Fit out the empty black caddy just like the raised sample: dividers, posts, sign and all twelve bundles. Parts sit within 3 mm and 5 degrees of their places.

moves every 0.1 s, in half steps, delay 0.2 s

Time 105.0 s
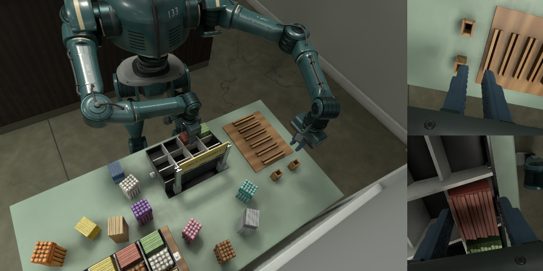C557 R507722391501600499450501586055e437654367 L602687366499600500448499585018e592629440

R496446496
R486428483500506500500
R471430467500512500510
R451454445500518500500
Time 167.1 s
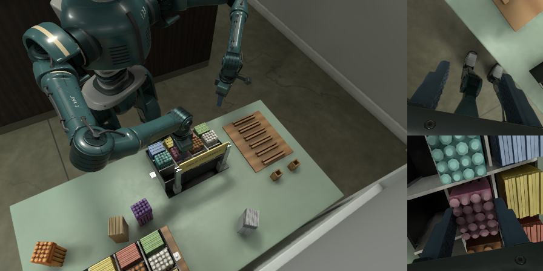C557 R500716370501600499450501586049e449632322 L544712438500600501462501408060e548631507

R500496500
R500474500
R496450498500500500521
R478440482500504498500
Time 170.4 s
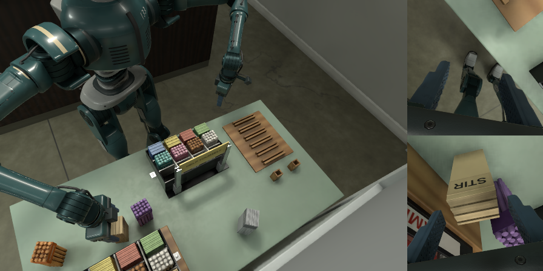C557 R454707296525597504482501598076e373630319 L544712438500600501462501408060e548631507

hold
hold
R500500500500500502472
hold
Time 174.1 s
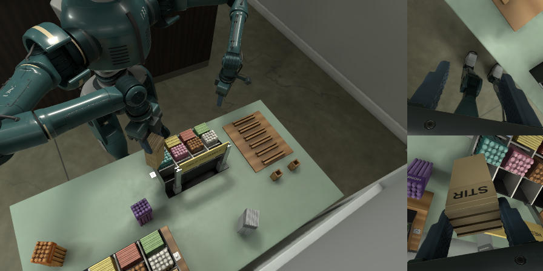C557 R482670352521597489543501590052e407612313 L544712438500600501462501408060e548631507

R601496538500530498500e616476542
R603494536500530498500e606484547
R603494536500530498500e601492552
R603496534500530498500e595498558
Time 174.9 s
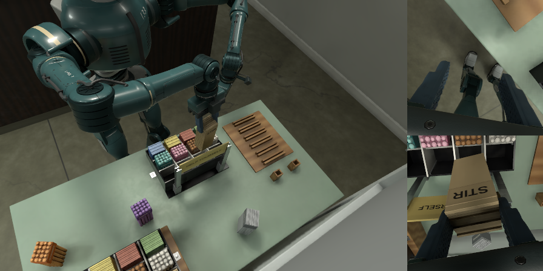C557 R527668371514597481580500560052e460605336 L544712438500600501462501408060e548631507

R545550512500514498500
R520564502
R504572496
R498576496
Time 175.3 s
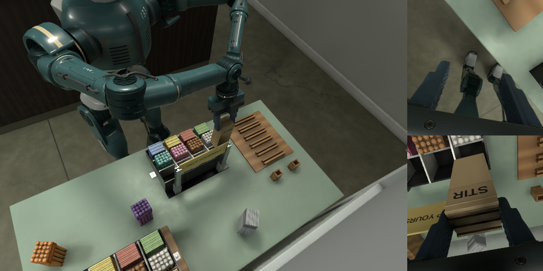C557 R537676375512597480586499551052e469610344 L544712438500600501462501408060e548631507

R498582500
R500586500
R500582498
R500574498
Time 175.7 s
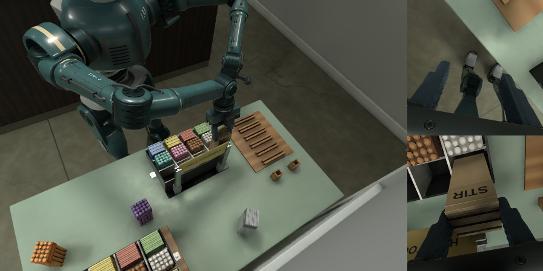C557 R538693375513597480586499551052e471618344 L544712438500600501462501408060e548631507

R498556498
R500536500
R500518500
hold
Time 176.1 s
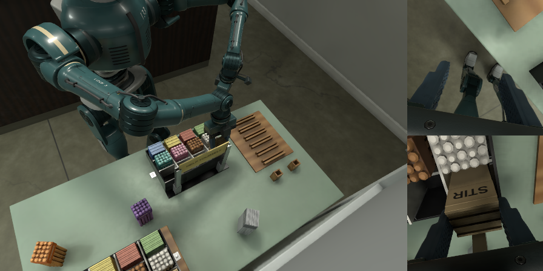C557 R538707374513597480586499551052e472627345 L544712438500600501462501408060e548631507

hold
R500500500500500500510
R500500500500500500508
hold
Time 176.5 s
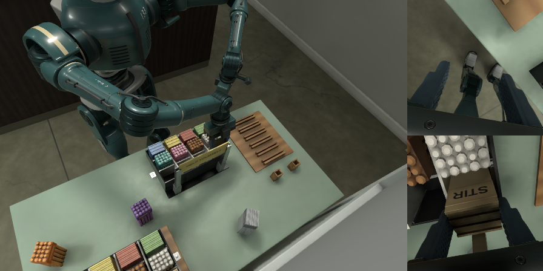C557 R538708374513597480586499551052e473628345 L544712438500600501462501408060e548631507

hold
R500496500
R500472500
R500444500
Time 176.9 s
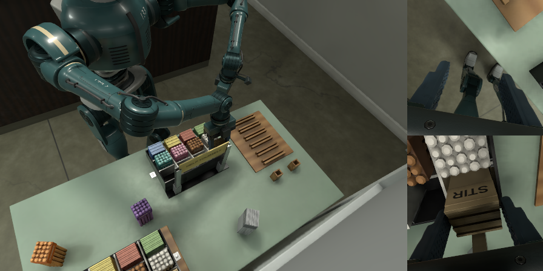C557 R538708374513597480586499551060e473628346 L544712438500600501462501408060e548631507

R500416498
R500404498
R498398496e488438497
R491400493498498500500e481438492
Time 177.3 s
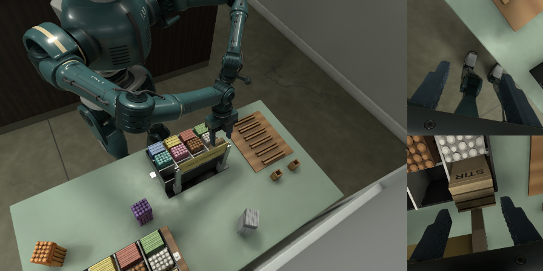C557 R538692374513597480586499551060e471620344 L544712438500600501462501408060e548631507

R468414477498492500500
R444436458498488500516
R423470444496484500500
R414500437496482498500
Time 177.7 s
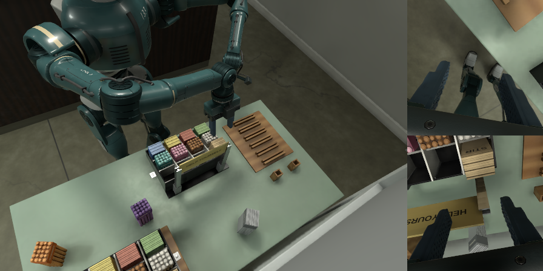C557 R533675371514597479584499554060e466610341 L544712438500600501462501408060e548631507

R410514435496480498500
R410518435496480498500
R410518435496480498500
R410518435496480498500e386510451
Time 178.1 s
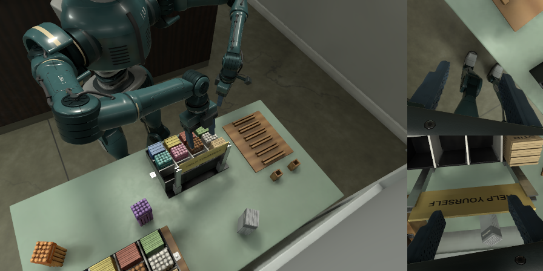C557 R515675358519596478576499565076e449607326 L544712438500600501462501408060e548631507

R408518435496480498500e379514460
R408516437496480498500e371522467
R410516437496480498500e367528479
R412516437496480496500
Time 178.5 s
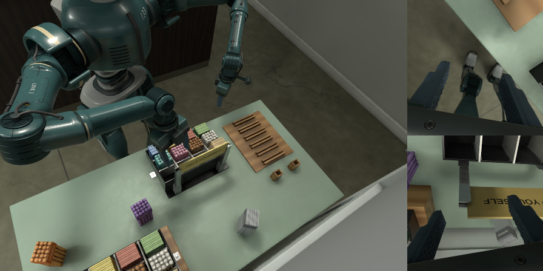C557 R494679342526594479564500577076e418611313 L544712438500600501462501408060e548631508

R412516437498480496500
R412516437498480496500
R412516435496480496500
R414518435496480496500
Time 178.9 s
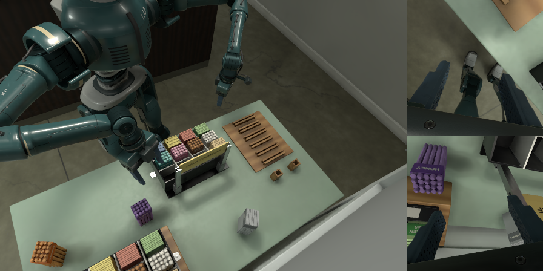C557 R475682328532593481552500586076e386621314 L544712438500600501462501408060e548631507

R412518435496480496500
R412516435496480496500
R412516435496480496500e406556579
R412516435496480496500
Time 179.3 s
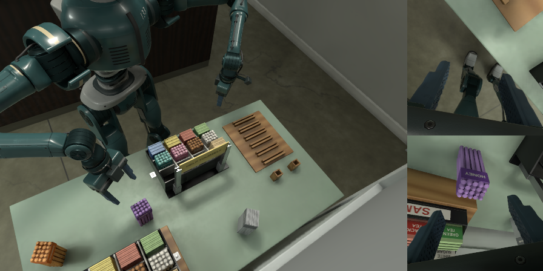C557 R456686314538591484539500592076e360633327 L544712438500600501462501408060e548631507

R412516435499480494500
R410518435498480496500
R412518435496480496500e471528547
R412516435496480496500e480524536
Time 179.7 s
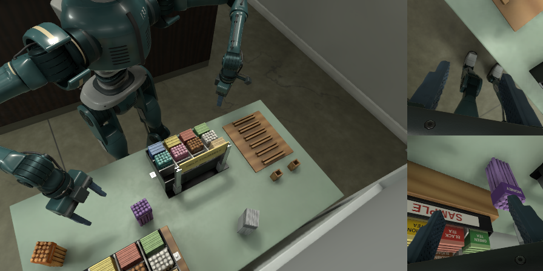C557 R437690300543590489525500597076e347641342 L544712438500600501462501408060e548631507

R410516435499480494500e487516525
R412516435498480496500e495510512
R414518437498480496500e502510500
R423518444498482496500e507504491
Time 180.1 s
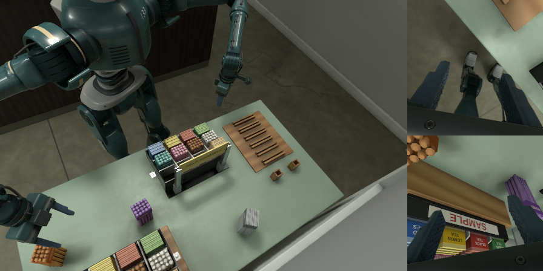C557 R417693286548588494511500599076e344645348 L544712438500600501462501408060e548631507

R448522461498488498500e507502491
R470526479498492500500
R489520493
hold
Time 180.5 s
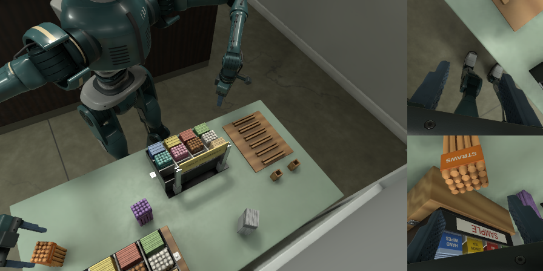C557 R405698278551586499501501600076e345646346 L544712438500600501462501408060e548631507

hold
hold
R500514498
R500528498
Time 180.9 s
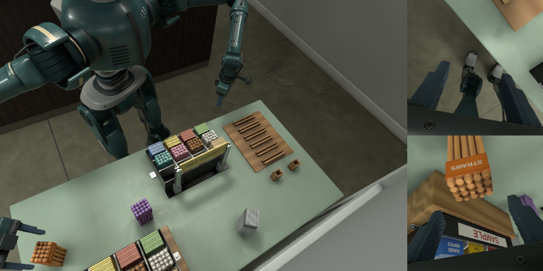C557 R405699278550586499500501600076e345646346 L544712438500600501462501408060e548631507

R500538498502502500500
R500538500
R500534500
R500524500e502508502
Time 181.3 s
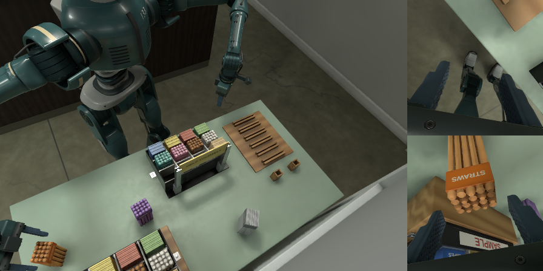C557 R405705277550587499501500600076e346646345 L544712438500600501462501408060e548631507

R500512500
hold
hold
R500500500500500500472
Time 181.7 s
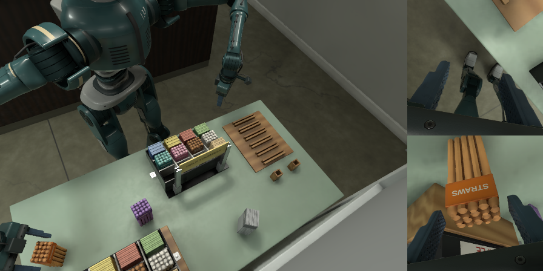C557 R405709277550586499501500600076e346647345 L544712438500600501462501408060e548631507

hold
hold
hold
hold
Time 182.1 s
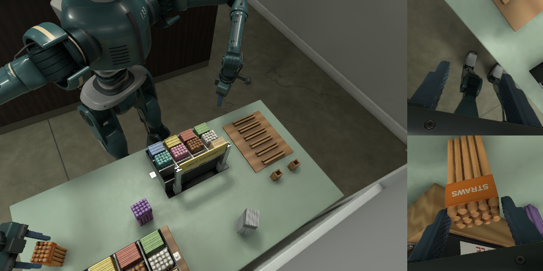C557 R405709277550586499501500600057e346647345 L544712438500600501462501408060e548631507

hold
R500498500
R500490500500500500495
R500478500
R500470500
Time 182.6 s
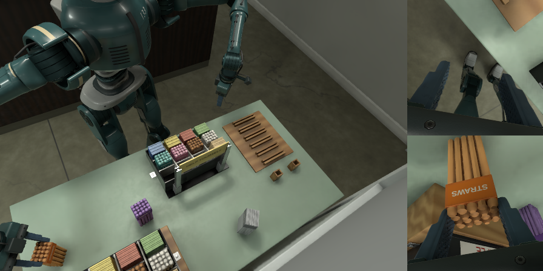C557 R405709277550586499501500600052e346647345 L544712438500600501462501408060e548631507

R500468500
R500480500
hold
hold
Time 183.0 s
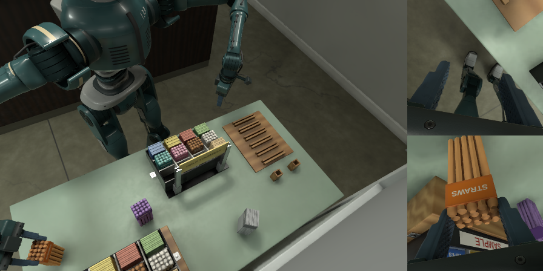C557 R405703277550586499502501600052e345646346 L544712438500600501462501408060e548631507

R506474503
R517450512500504500500e493498509
R541442530500510500500e490502515
R566446549500516500500e488502519
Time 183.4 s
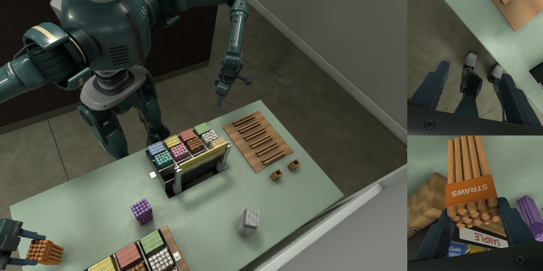C557 R406699278550586499502501600052e345646346 L544712438500600501462501408060e548631507

R579450558500520500500e491496513
R582452562500520500500e495496506
R582452560500520498500
R584452561502520498500
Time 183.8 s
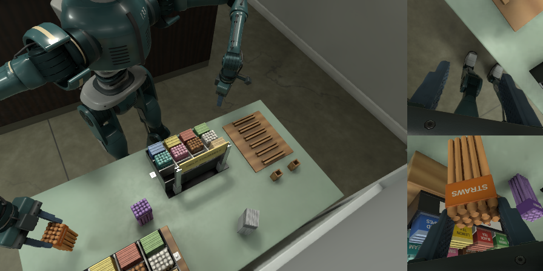C557 R422687290549587491516501599052e343645349 L544712438500600501462501408060e548631507

R582454562502520498500
R580454560500520500500e522484462
R580452560500520500500e531482451
R580452560502520500500e546474438
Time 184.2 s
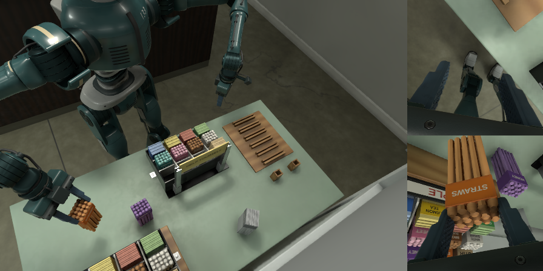C557 R439677302548587484530501595052e346641343 L544712438500600501462501408060e548631507

R580454560502520500500
R580454560500522500500
R580454560500522498500
R580454560500522498500
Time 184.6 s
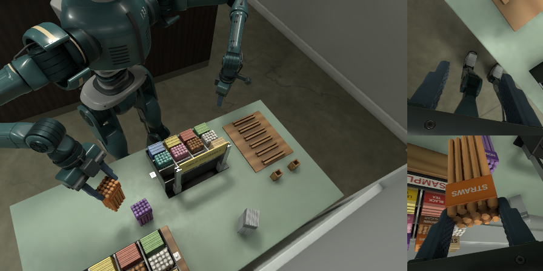C557 R457667315544587477544501590052e358633329 L544712438500600501462501408060e548631507

R581454558502520500500
R581454558502520500500
R581454558500520500500e634418469
R581454558500522500500
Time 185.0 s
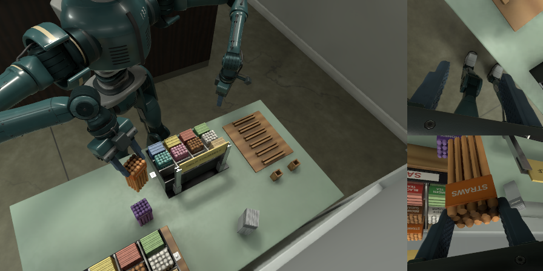C557 R474657328541587472557500582052e382619316 L544712438500600501462501408060e548631507

R580452560500522500500
R580454560500520498500
R583452558498520498500
R582452560500520500500e618436544
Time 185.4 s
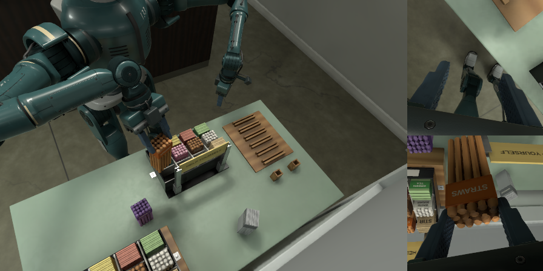C557 R489648340537587466568500574052e404606314 L544712438500600501462501408060e548631507

R582452560500520500500
R580454560498520498500
R580460560498520498500
R579474558500518498500
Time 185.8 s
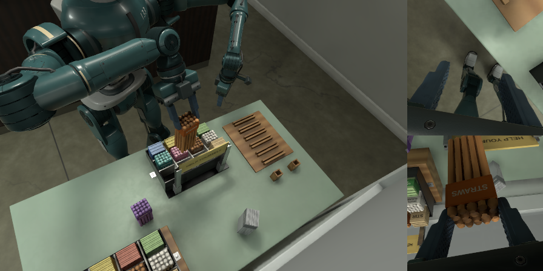C557 R506638353531587461578500563052e429593323 L544712438500600501462501408060e548631507

R564508548500516498500
R545544533500510498500
R523564516500506500500
R508572505
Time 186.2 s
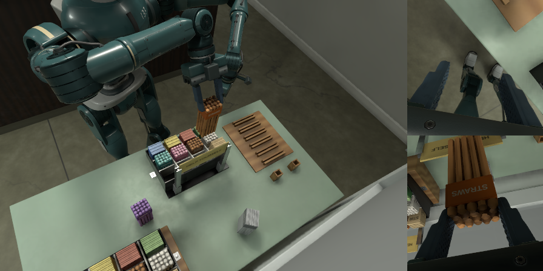C557 R522638365526586457586500552052e451590338 L544712438500600501462501408060e548631507

R500572502e513522495
R498570502
R498568502
R500568500
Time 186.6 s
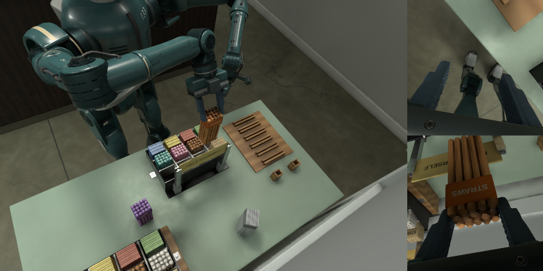C557 R523651365526586457586500551052e455594337 L544712438500600501462501408060e548631507

R500570500
R498570500
R498568500
R498568500
